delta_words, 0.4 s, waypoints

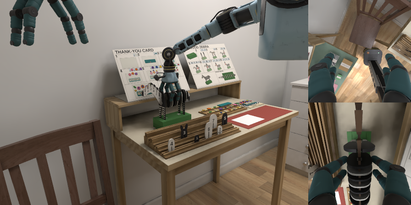R 70 271 1080, 0 100 1, -55 -1 84, 50, tips 19 -33 131, 19 33 131, -19 40 131, -19 -40 131. L -205 -20 458, 0 100 0, 45 0 89, 112, tips 19 66 131, 19 -66 131, -19 -66 131, -19 66 131. Base. Camera 427, -1 26 96, 100 4 0

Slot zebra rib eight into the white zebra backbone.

R right 0 cw 1 tipright 1 open 9t500495500i500506500m500500500r500499500 L right 0 B500500500
